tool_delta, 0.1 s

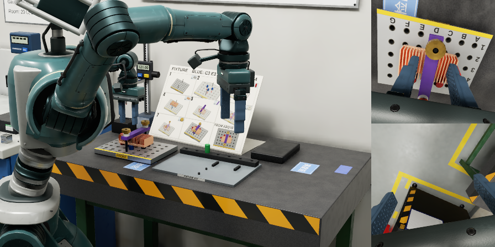R 104 336 1224, 0 100 0, -18 0 98, 110. L -197 525 1910, 0 100 -1, -86 0 51, 41. Base. Camera 659, 0 27 96, 100 0 0

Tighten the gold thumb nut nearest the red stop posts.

R500500500 L485500498500500446500 B500500500
